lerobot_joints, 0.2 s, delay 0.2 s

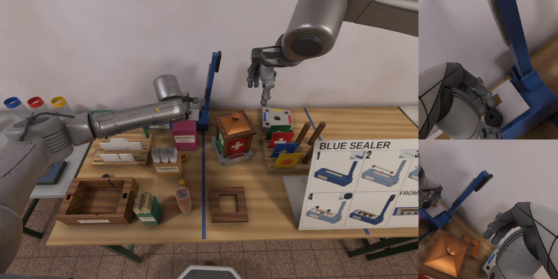R joints 85 61 -65 113 -111 76 -118, 583 -114 324, 0 0 -100, 98 19 0, 64, tips 12 11 134, 26 91 135, 7 91 136, -11 43 71. L joints 56 39 -67 93 33 -67 69, 737 133 83, -1 -1 -100, -100 3 1, 31, tips 15 -27 134, 25 -75 136, 6 -75 135, -11 -44 71. Torso joints 760. Base. Head 2 50. Camera 133 4 653, 64 3 -77, 4 -100 0
{"right_j1.pos": 85.4, "right_j2.pos": 61.5, "right_j3.pos": -65.3, "right_j4.pos": 113.1, "right_j5.pos": -111.0, "right_j6.pos": 76.1, "right_j7.pos": -117.5, "right_grip.pos": 62, "right_thumb_x.pos": 12.0, "right_thumb_y.pos": 10.8, "right_thumb_z.pos": 134.2, "right_index_x.pos": 26.1, "right_index_y.pos": 90.8, "right_index_z.pos": 135.3, "right_middle_x.pos": 7.1, "right_middle_y.pos": 91.1, "right_middle_z.pos": 135.6, "right_ring_x.pos": -10.7, "right_ring_y.pos": 43.4, "right_ring_z.pos": 70.9, "left_j1.pos": 55.7, "left_j2.pos": 39.3, "left_j3.pos": -67.1, "left_j4.pos": 92.8, "left_j5.pos": 32.6, "left_j6.pos": -66.8, "left_j7.pos": 69.2, "left_grip.pos": 30, "left_thumb_x.pos": 14.7, "left_thumb_y.pos": -27.1, "left_thumb_z.pos": 134.0, "left_index_x.pos": 25.5, "left_index_y.pos": -74.6, "left_index_z.pos": 135.7, "left_middle_x.pos": 6.4, "left_middle_y.pos": -74.6, "left_middle_z.pos": 135.4, "left_ring_x.pos": -10.6, "left_ring_y.pos": -43.5, "left_ring_z.pos": 71.2, "t1.pos": 759.8, "forward.pos": 0.0, "left.pos": 0.0, "turn_left.pos": 0.0, "pan.pos": 2.3, "tilt.pos": 50.3}

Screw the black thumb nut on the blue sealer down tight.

{"right_j1.pos": 85.4, "right_j2.pos": 61.4, "right_j3.pos": -65.4, "right_j4.pos": 113.2, "right_j5.pos": -111.1, "right_j6.pos": 76.2, "right_j7.pos": -117.3, "right_grip.pos": 62, "right_thumb_x.pos": 11.6, "right_thumb_y.pos": 10.2, "right_thumb_z.pos": 134.1, "right_index_x.pos": 26.0, "right_index_y.pos": 90.9, "right_index_z.pos": 135.4, "right_middle_x.pos": 7.1, "right_middle_y.pos": 91.3, "right_middle_z.pos": 135.6, "right_ring_x.pos": -10.7, "right_ring_y.pos": 43.3, "right_ring_z.pos": 70.3, "left_j1.pos": 55.6, "left_j2.pos": 28.2, "left_j3.pos": -63.3, "left_j4.pos": 85.5, "left_j5.pos": 24.8, "left_j6.pos": -92.8, "left_j7.pos": 97.3, "left_grip.pos": 18, "left_thumb_x.pos": 15.7, "left_thumb_y.pos": -33.7, "left_thumb_z.pos": 134.5, "left_index_x.pos": 25.5, "left_index_y.pos": -65.6, "left_index_z.pos": 135.8, "left_middle_x.pos": 6.4, "left_middle_y.pos": -66.7, "left_middle_z.pos": 135.5, "left_ring_x.pos": -10.6, "left_ring_y.pos": -43.6, "left_ring_z.pos": 71.0, "t1.pos": 760.8, "forward.pos": 0.0, "left.pos": 0.1, "turn_left.pos": 0.0, "pan.pos": 2.4, "tilt.pos": 50.3}
